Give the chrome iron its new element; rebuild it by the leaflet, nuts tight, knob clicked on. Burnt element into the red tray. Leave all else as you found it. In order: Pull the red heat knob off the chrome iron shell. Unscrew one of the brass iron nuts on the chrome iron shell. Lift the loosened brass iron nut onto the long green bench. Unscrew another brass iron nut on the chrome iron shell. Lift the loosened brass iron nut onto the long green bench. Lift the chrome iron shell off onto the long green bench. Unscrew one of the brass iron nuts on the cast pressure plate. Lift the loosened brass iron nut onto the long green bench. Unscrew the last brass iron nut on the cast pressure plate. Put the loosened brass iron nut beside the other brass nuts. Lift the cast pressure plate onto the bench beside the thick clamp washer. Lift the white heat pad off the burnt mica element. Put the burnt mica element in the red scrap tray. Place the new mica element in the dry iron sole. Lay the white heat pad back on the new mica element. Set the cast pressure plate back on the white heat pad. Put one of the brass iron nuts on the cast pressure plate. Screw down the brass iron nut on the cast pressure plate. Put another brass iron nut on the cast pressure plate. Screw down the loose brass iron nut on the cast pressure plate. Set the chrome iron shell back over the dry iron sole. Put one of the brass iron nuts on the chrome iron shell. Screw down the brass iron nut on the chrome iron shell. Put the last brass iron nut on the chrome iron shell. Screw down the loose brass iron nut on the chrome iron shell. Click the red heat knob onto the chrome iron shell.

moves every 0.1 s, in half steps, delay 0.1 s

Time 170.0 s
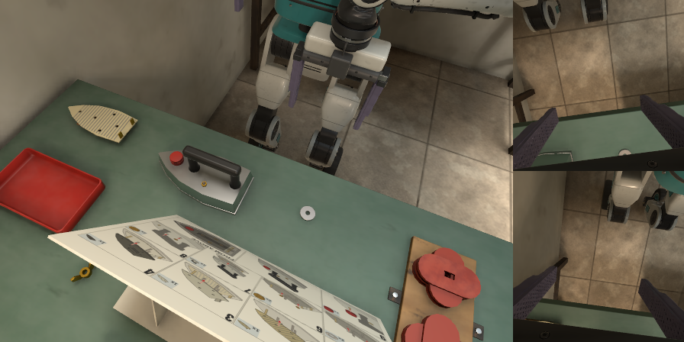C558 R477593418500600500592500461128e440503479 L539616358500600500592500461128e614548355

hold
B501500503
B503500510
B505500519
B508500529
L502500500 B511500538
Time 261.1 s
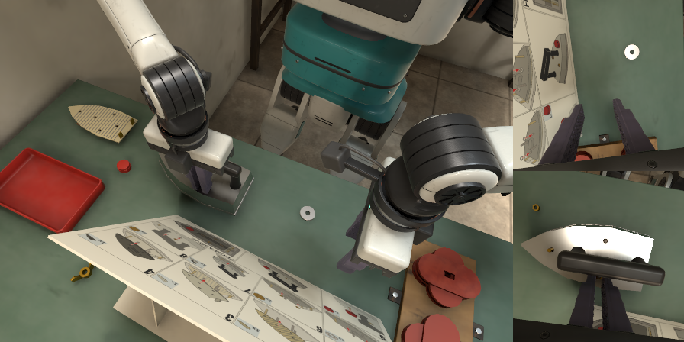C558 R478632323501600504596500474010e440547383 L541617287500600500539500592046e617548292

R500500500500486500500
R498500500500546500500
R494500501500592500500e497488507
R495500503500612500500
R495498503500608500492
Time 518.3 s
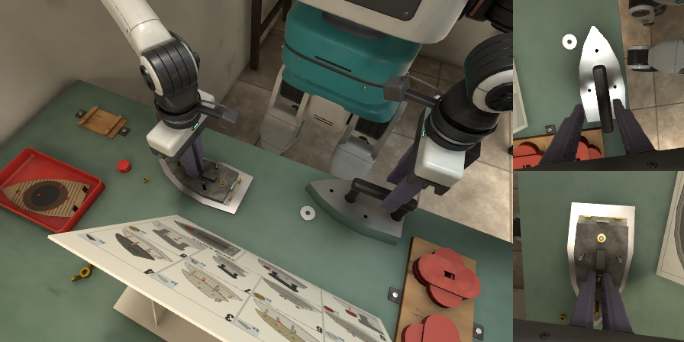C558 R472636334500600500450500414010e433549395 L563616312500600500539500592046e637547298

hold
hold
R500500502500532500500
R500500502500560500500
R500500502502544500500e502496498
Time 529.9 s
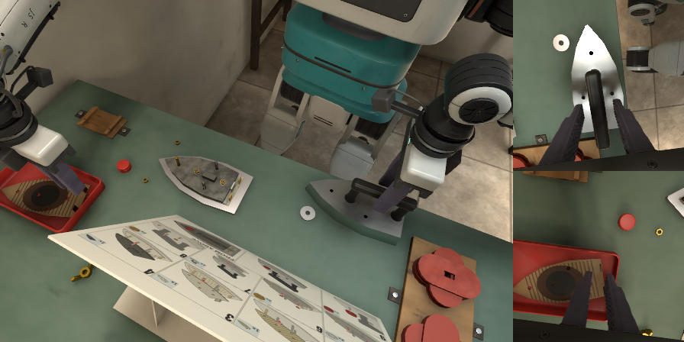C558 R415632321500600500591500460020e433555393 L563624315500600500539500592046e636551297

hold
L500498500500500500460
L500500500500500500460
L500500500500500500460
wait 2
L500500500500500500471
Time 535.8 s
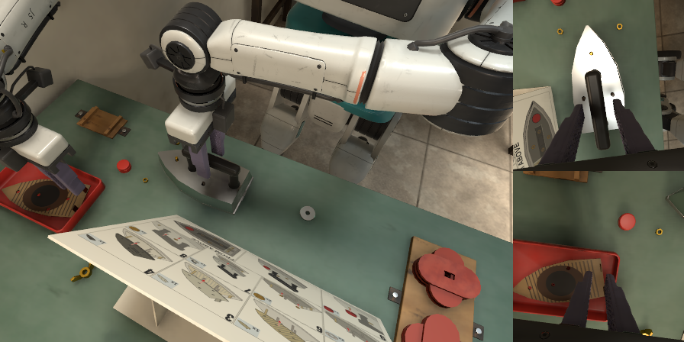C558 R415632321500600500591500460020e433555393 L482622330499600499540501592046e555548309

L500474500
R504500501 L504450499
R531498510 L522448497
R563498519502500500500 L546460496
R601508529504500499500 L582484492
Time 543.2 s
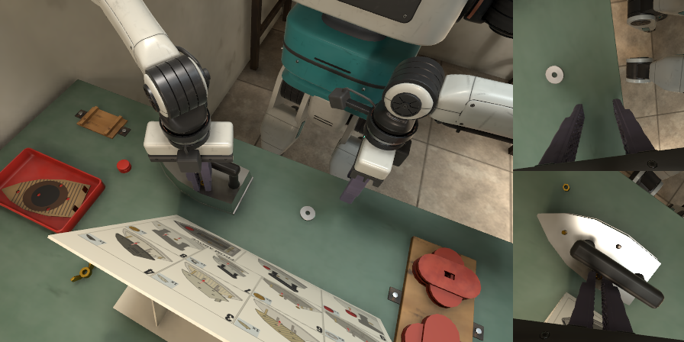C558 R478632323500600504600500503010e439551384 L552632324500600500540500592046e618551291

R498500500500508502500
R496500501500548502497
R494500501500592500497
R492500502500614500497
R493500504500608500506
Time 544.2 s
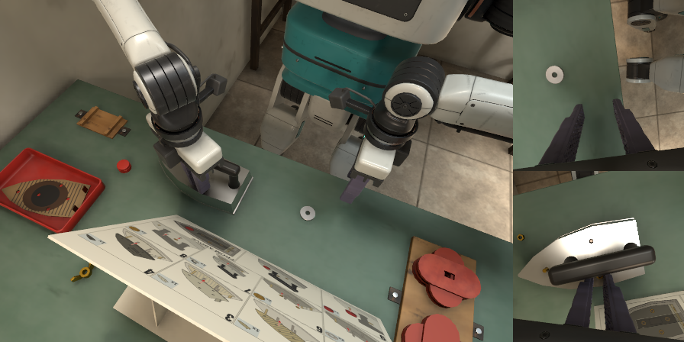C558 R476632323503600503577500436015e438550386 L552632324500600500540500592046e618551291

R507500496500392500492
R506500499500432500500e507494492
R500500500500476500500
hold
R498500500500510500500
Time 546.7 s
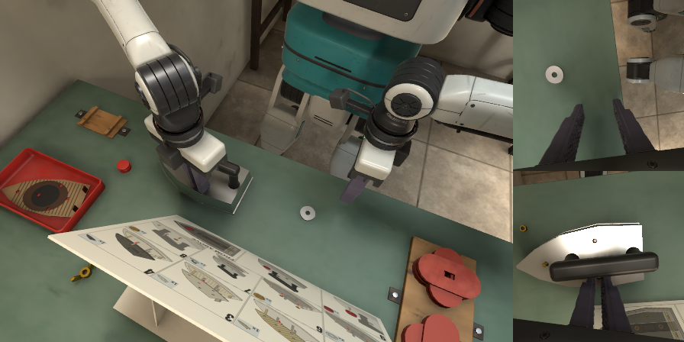C558 R477632323503600502573499431009e438550386 L552632324500600500540500592046e618551291

R502500498500454500500
R505500497500406500500e507498492
R508500498500386500500
R506498499500392500492
R504500499500432500500
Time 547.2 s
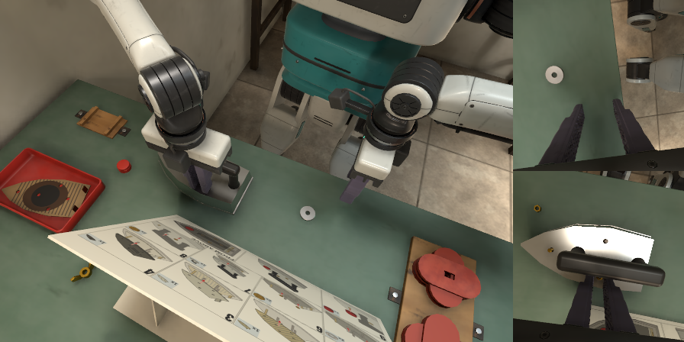C558 R477632323501600504596500473015e439550384 L552632324500600500540500592046e618551291

hold
hold
R498500500500508500500
R496500501500550500490
R494500501500594500500
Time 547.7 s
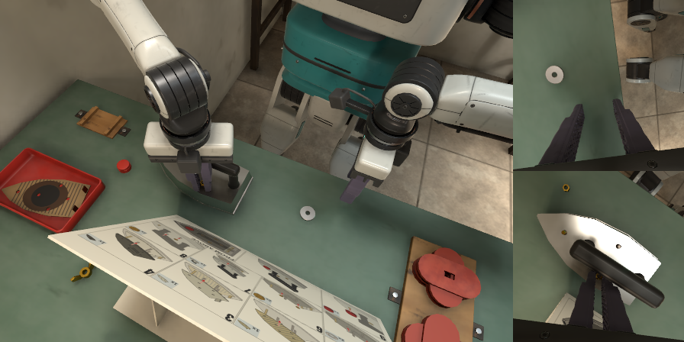C558 R478632323500600504600500501010e439551384 L552632324500600500540500592046e618551291

R493500504500612500500e494490510
R495500503500608500510
R497500503500566500505
R498500500500522500500
hold
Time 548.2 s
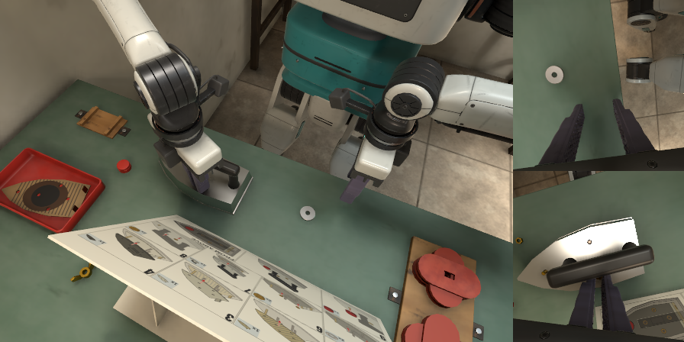C558 R476632324503600502567500425010e438550386 L552632324500600500540500592046e618551291

hold
hold
hold
hold
R502500500500450500500
R503500497500402500500
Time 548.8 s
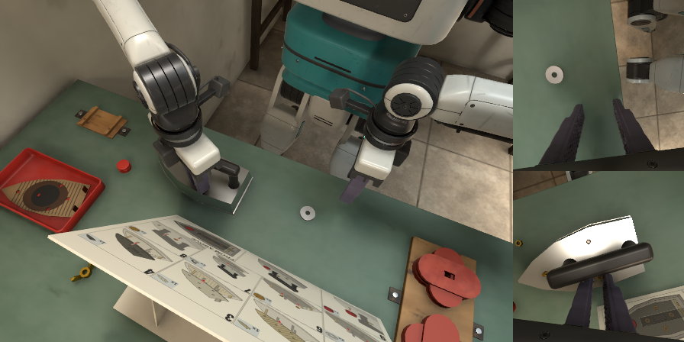C558 R476632323503600503569500428015e438550386 L552632324500600500540500592046e618551291

R505500497500386500500
R505500497500392500492e510496488
R504500499500432502500
R502500500500476502500
hold
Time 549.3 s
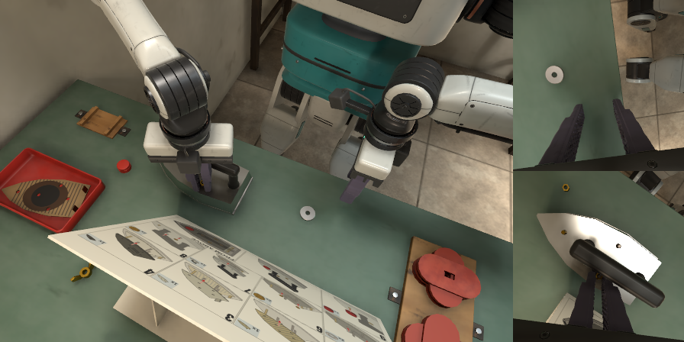C558 R478632323500600504600500503011e440550383 L552632324500600500540500592046e618551291

R498500500500508500500
R496500501500550500496
R494500501500594500500
R493500504500614500500
R495500503500608500510
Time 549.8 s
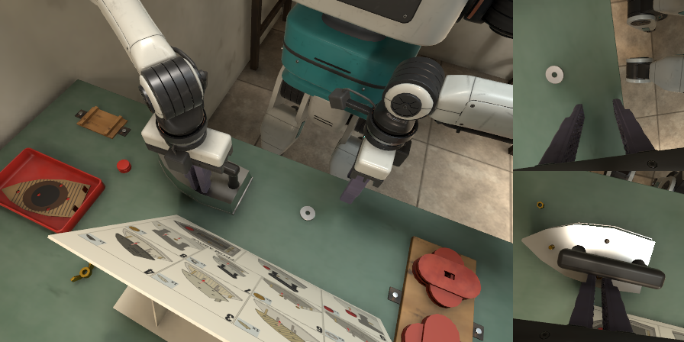C558 R477632323502600504590500457010e439550384 L552632324500600500540500592046e618551291

R497500503500566500505
R498500502500514500500
R502500500500454500500
R503500497500406500500
R505500497500386500500e509500486
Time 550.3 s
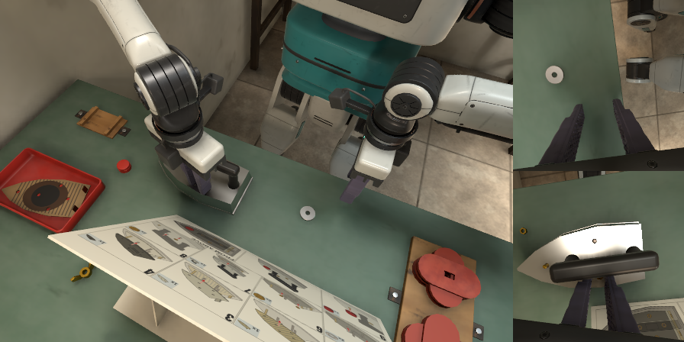C558 R476632323502600503583500444015e438551386 L552632324500600500540500592046e618551291

R505498497500392500492
R504500499500434500500
R500500500500476502500
hold
R498500500500508500497
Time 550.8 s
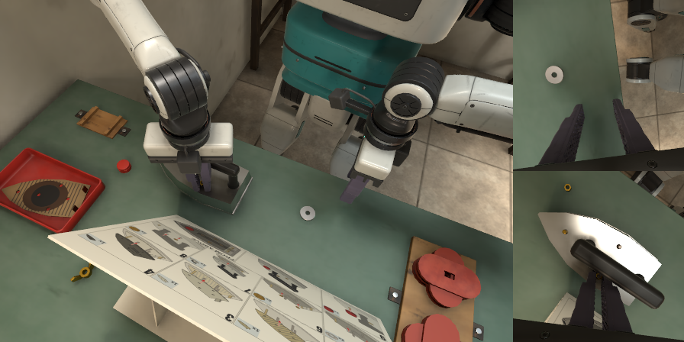C558 R478632323500600504600500504009e439551383 L552632324500600500540500592046e618551291

R496500501500552500497
R494500501500596500497
R495500503500612500500e494494510
R495500503500608500506
R497500503500568500500
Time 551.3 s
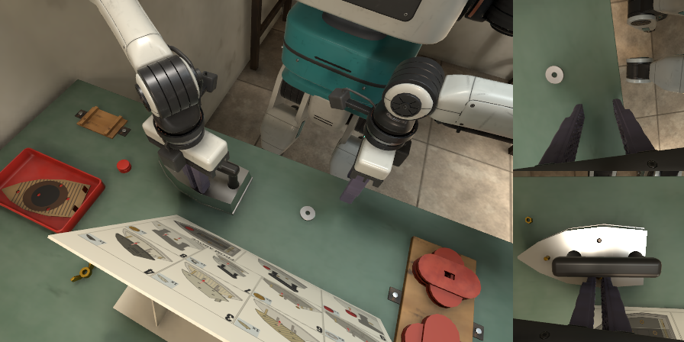C558 R476632323503600503579500439009e438551385 L552632324500600500540500592046e618551291

R498500500500514500500
R502500500500452502500
R505500497500406500500
R507500496500388500500e510498488
R506500499500392500492
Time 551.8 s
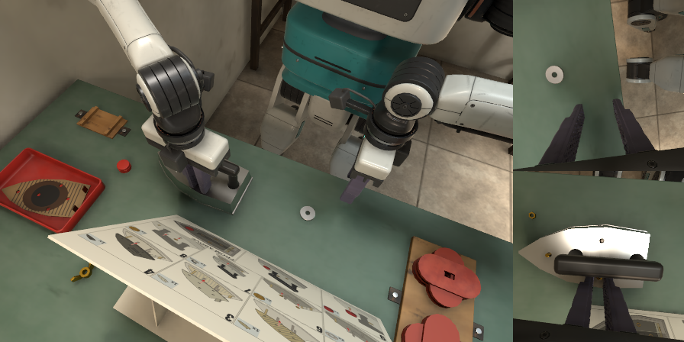C558 R477632323502600504593500463015e438551385 L552632324500600500540500592046e618551291

R504500499500432500500
R502500500500476500500
hold
R498500500500510500500
R496500501500550500500
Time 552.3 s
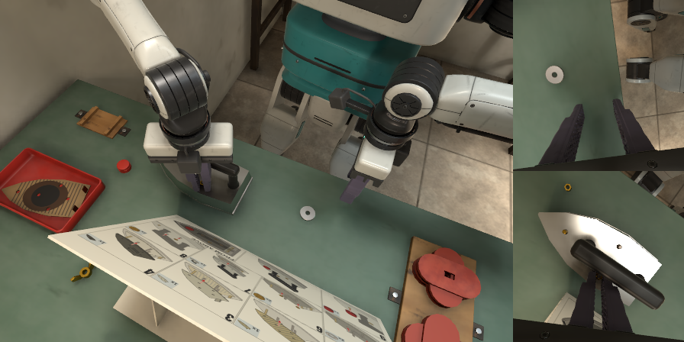C558 R477632323500600504600500503010e439551383 L552632324500600500540500592046e618551291

R494500501500594500497
R495500503500614500497
R495500503500608500506e494490510
R497500503500566500500
R498500500500514500500
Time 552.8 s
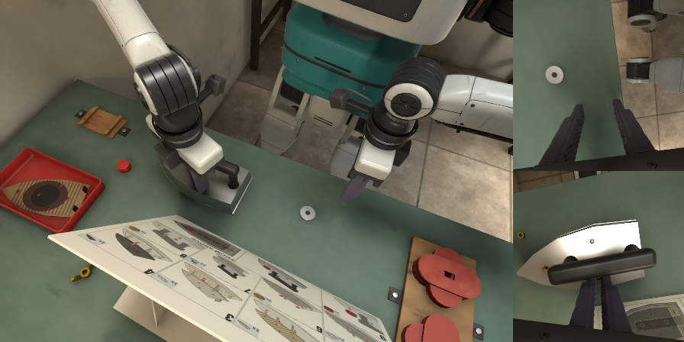C558 R476632324503600503569500427009e438550386 L552632324500600500540500592046e618551291

R502500500500454500500
R505500497500408500500
R505500497500388502500
R506500499500392500492
R504500499500432500500
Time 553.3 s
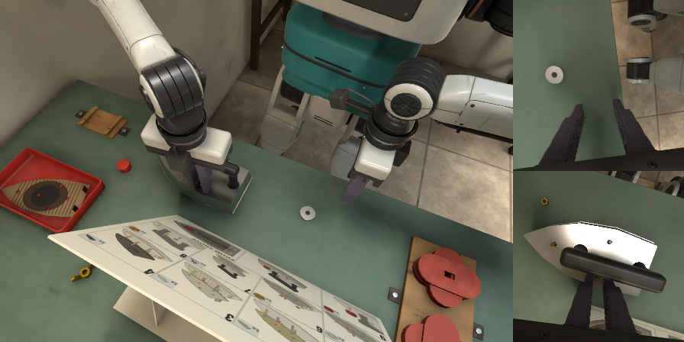C558 R477632323501600504599500483015e439551384 L552632324500600500540500592046e618551291

R502500500500476500500
hold
R500500500500508500500
R496500501500550500496e498494502
R494500501500594500500
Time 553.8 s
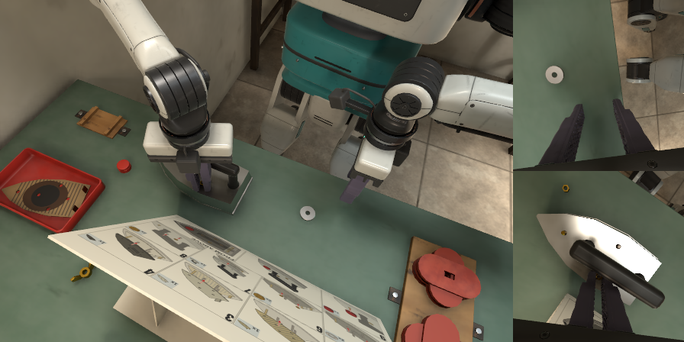C558 R477632323500600504600500496010e439552384 L552632324500600500540500592046e618551291

R494500501500614500504
R495500503500608500510
R497500503500566500506
R500500500500514500500e502490500
R503500497500454500500
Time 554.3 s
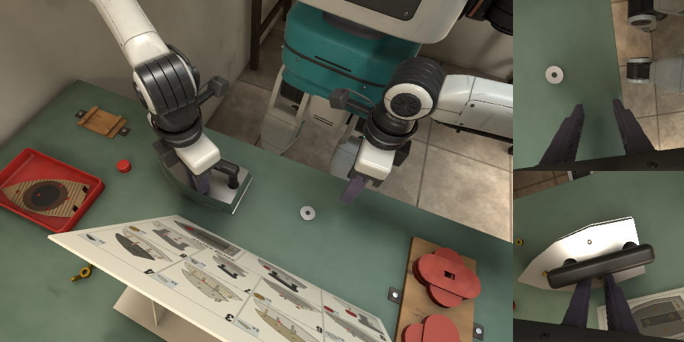C558 R476632324503600503566500425019e438551386 L552632324500600500540500592046e618551291

R503498497500406500500
R504500499500388500500
R506500499500392500492
R506500499500432500500
hold
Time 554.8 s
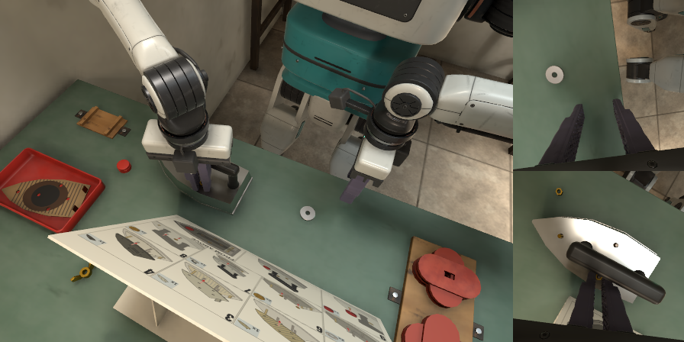C558 R477632323500600504600500499010e439551384 L552632324500600500540500592046e618551291

R500500500500498500500
R500500500500508500496
R498500500500550500500
R494500501500594500500e495492507
R494500501500612500500
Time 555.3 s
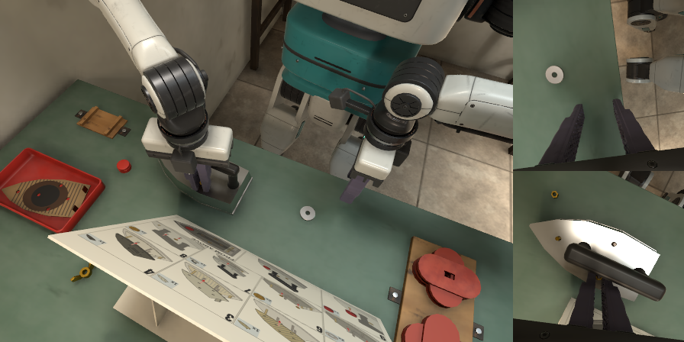C558 R477632323501600504597500477010e439551384 L552632324500600500540500592046e618551291

R495500503500608500510
R497500503500566500505
R498500500500522500500
hold
hold
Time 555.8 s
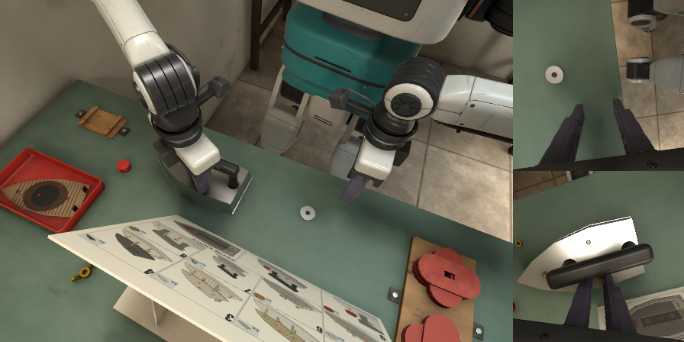C558 R476632324503600503566500424020e438550386 L552632324500600500540500592046e618551291

hold
hold
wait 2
R502500498500452500500
R503500497500404500500
R505500497500386500500e510496488
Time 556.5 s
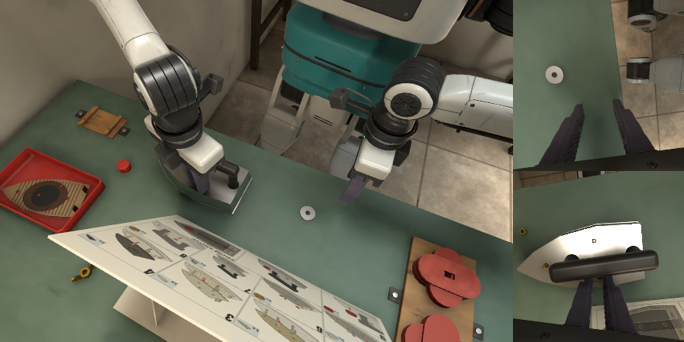C558 R476632323502600503583500444015e438551386 L552632324500600500540500592046e618551291

R506500499500392500492
R504500499500432500500
hold
hold
R500498500500500500500
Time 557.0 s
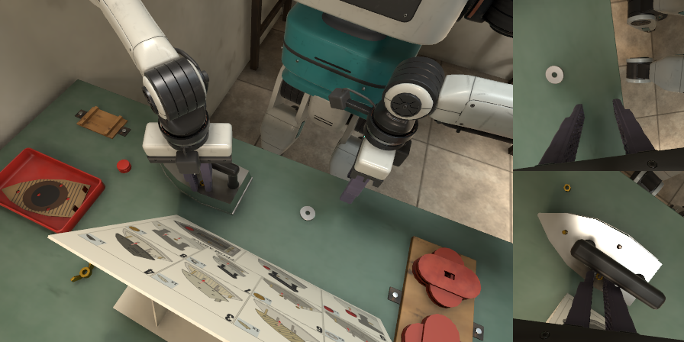C558 R477632323500600504600500503011e439551384 L552632324500600500540500592046e618551291

hold
R498498500500508500500
R496500501500550500497
R494500501500594500497
R492498502500612500497
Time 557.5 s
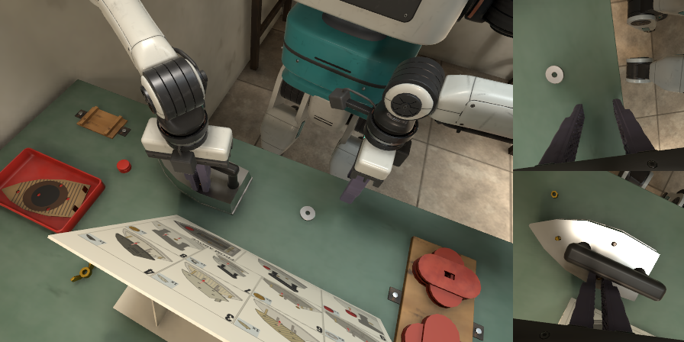C558 R477632323501600504597500477009e439551384 L552632324500600500540500592046e618551291

R495498503500608502506
R497498503500568502500
R498498500500514500500
R502500498500452500500e505498493
R505502497500406500500
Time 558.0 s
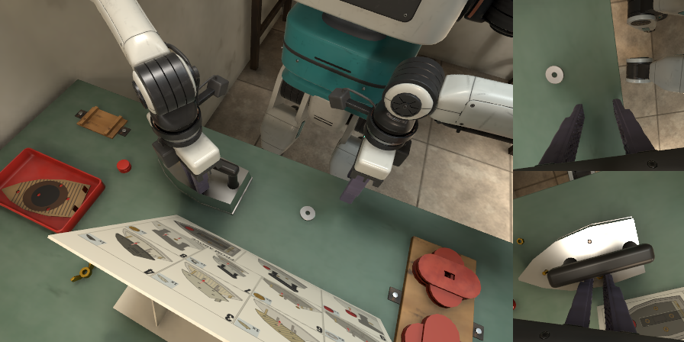C558 R476632324503600503571500429015e438551386 L552632324500600500540500592046e618551291

R508502498500388500500
R506500499500392500492
R502500500500432500500
hold
hold
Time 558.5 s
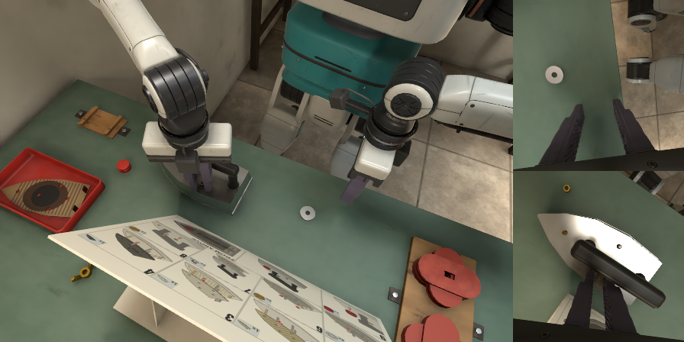C558 R477632323500600504600500503014e439552384 L552632324500600500540500592046e618551291

R500500500500500502500
hold
R498500500500508500497
R496500501500550500497e499490504
R494500501500594500497
